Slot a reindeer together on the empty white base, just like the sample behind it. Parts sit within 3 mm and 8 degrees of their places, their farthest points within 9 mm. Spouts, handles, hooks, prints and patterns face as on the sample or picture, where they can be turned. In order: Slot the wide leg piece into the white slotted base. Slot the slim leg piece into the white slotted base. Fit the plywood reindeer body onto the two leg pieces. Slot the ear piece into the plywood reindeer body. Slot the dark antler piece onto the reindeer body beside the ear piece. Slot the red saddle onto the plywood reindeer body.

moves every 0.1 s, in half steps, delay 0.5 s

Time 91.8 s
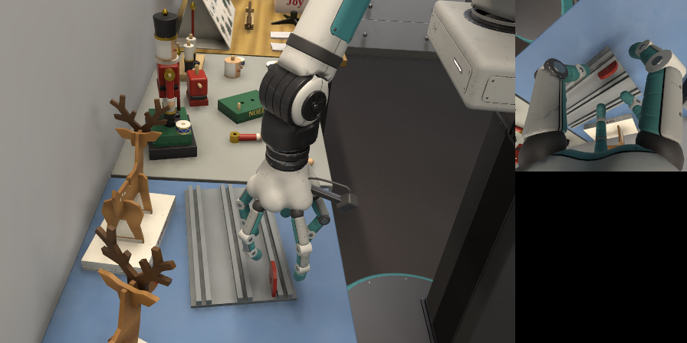C535 R518632398500600501400500490068t500459647i570477647m525535647r475534646l430477647e564484435

R502500502
hold
hold
hold
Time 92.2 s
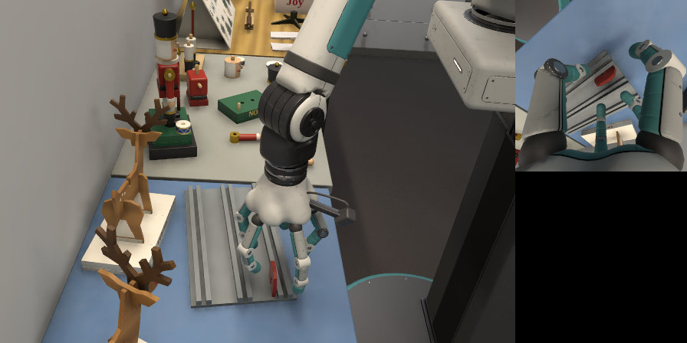C535 R518636397500600500400500491068t500459647i570477647m525535647r475534646l430477647e562488433

Rt500508503m496495502r504495502
hold
Rt500511502m496495502r504495502
Rt500515498m496494501r504495501
Rt500514497m495493500r504494501
Rm495492499r505493500
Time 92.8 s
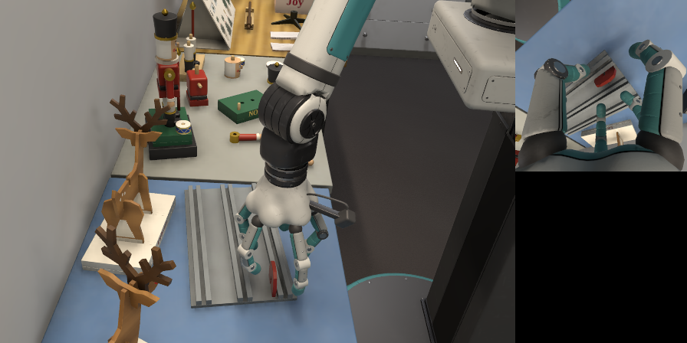C535 R518637397500600500400500491068t500460647i570477647m525535647r475534646l430477647e562488433

Rm494491498r506492499
Rm494492498r506491498
hold
hold
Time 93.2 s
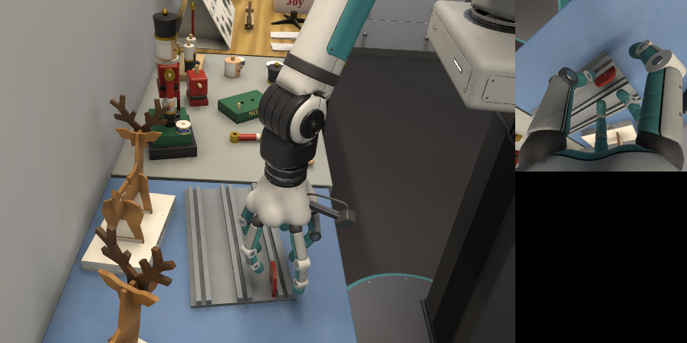C535 R518637397500600500400500491047t500475648i570477647m520528649r480528649l430477647e562488433

hold
R500504502
R500512502
R502520502
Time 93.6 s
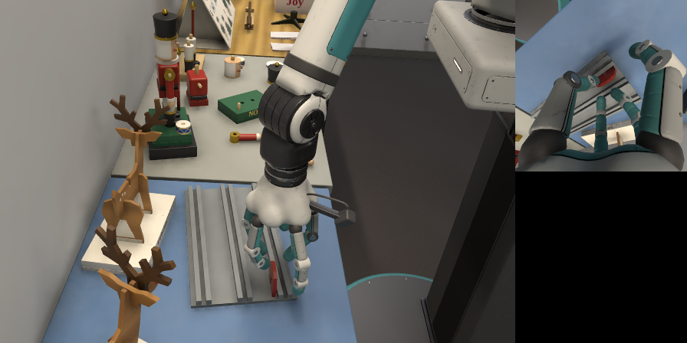C535 R518637397500600500400500491027t500481647i570477647m514519647r486519648l430477647e562488433

R502524502
R502524502
R502518502
R500510500
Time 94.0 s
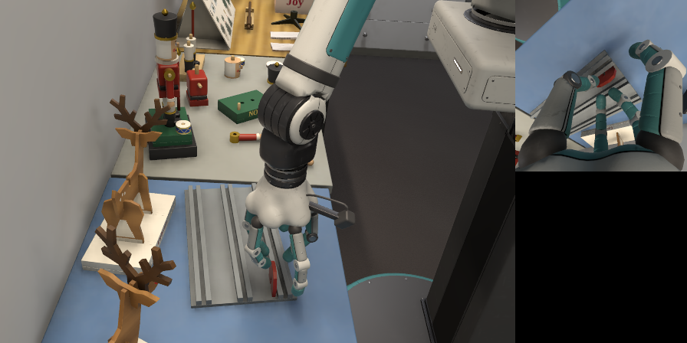C535 R518637397500600500400500491024t500481647i570477647m512517647r488517647l430477647e561488432

R502506502
R502502502
hold
hold
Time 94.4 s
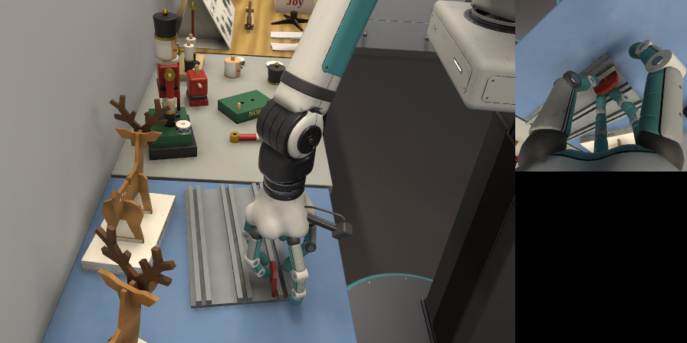C535 R518643397500600500400500491024t500481647i570477647m512517647r488516647l430477647e559492431

hold
Rt500513497m496494499r505493498
Rm493490495r508490494
Rt500514496m493490494r508490494
Rt500513495m492490493r508490493
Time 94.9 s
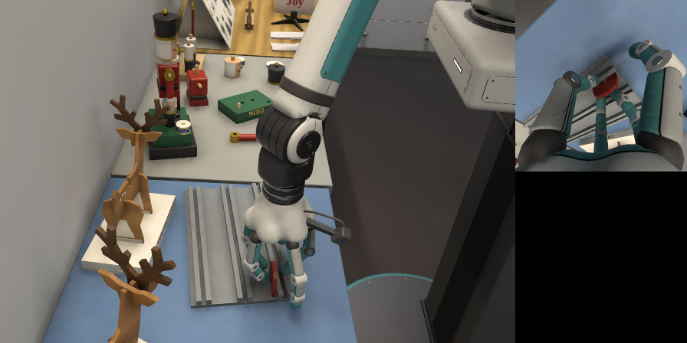C535 R518644397500600500400500491024t500481647i570477647m512517647r488516647l430477647e559494430

Rt500515493m492490492r507490492
Rt500516492m493489492r507489492
Rt500518489
Rt500517489
hold
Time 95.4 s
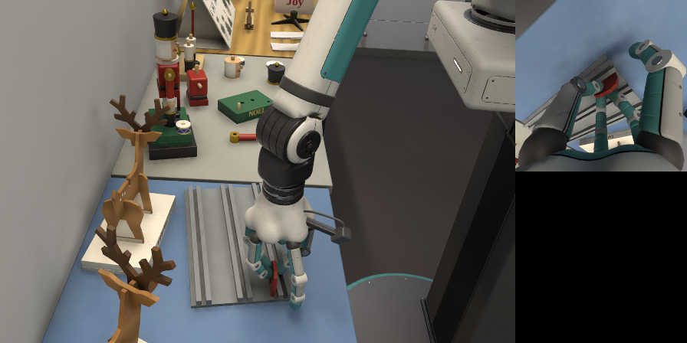C535 R518644397500600500400500491006t500492645i570477647m508511645r493510644l430477647e559494430

hold
R502492502
R502486502
R502482502
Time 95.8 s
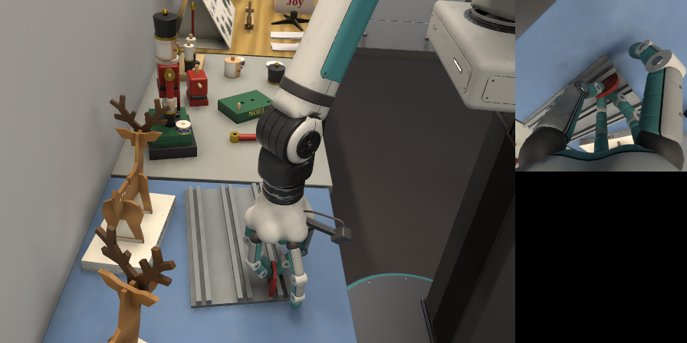C535 R518644397500600500400500491005t500495646i570477647m507511644r493511644l430477647e559494430

R502480502
R500484502
hold
R502498502
hold
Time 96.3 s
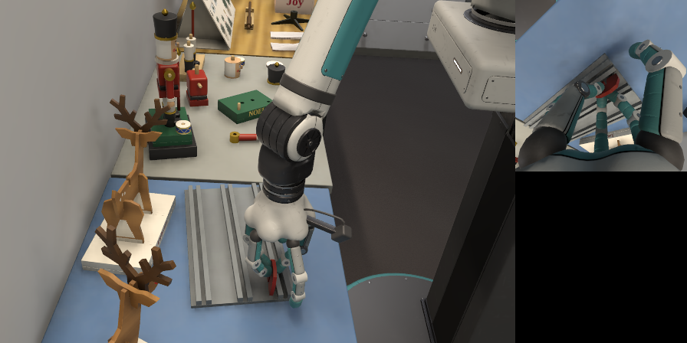C535 R518643397500600500400500491005t500495646i570477647m507511644r493511644l430477647e559493431

hold
R502490502
R498480502
R491464507500502502500
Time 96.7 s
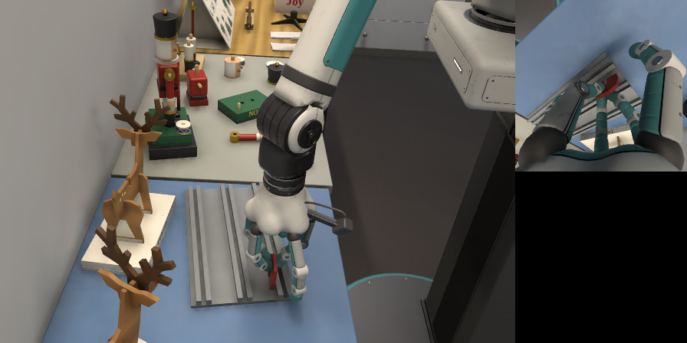C535 R518640397500600500400500491005t500495646i570477647m507511644r493511644l430477647e560491432

R479452513500508500500
R462444521496528500500
R445442529494548501500
R436444534492562499500
R432446535492570497500
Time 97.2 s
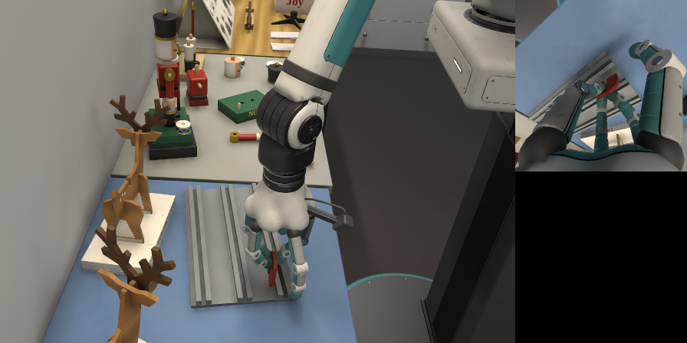C535 R518638397500600500400500491005t500495646i570477647m507511644r493511644l430477647e561490432

R430450535492572497500
R430454535492572497500
R428458537491572495500
R426460537491570493500
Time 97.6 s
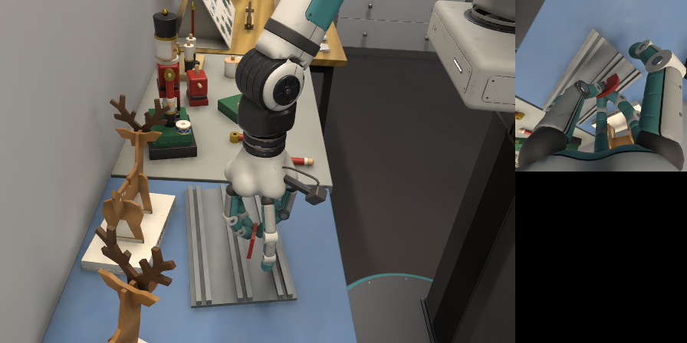C535 R508626402499600497401500516005t500495646i570477647m507511644r493511644l430477647e561484438

R424464538491570493500
R424466538491572493500
R424468538491572491500
R424472538491568489500
